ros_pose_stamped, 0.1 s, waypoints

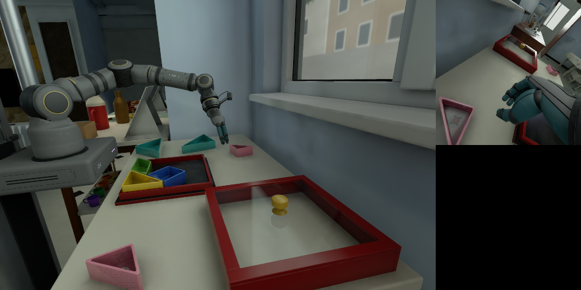R 588 0 880, 24 5 -97, -12 -99 -8, 17, tips 13 24 104, 18 54 105, 3 54 105. Base. Camera 438 -730 1089, 16 94 -29, 98 -18 -5
pose: {position: {x: 0.5883, y: 0.0000, z: 0.8800}, orientation: {x: -0.990, y: 0.065, z: -0.121, w: 0.034}}
gripper: {position: 0.0172}
thumb: {thumb_x: 0.0131, thumb_y: 0.0244, thumb_z: 0.1044}
index: {index_x: 0.0177, index_y: 0.0541, index_z: 0.1051}
middle: {middle_x: 0.0034, middle_y: 0.0543, middle_z: 0.1050}
base: {forward: 0.0000, left: 0.0000, turn_left: 0.000}

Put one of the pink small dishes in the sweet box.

pose: {position: {x: 0.6587, y: 0.0153, z: 0.8604}, orientation: {x: -0.983, y: -0.093, z: -0.145, w: 0.057}}
gripper: {position: 0.0174}
thumb: {thumb_x: 0.0132, thumb_y: 0.0236, thumb_z: 0.1050}
index: {index_x: 0.0184, index_y: 0.0535, index_z: 0.1054}
middle: {middle_x: 0.0034, middle_y: 0.0546, middle_z: 0.1055}
base: {forward: 0.0003, left: 0.0005, turn_left: 0.000}
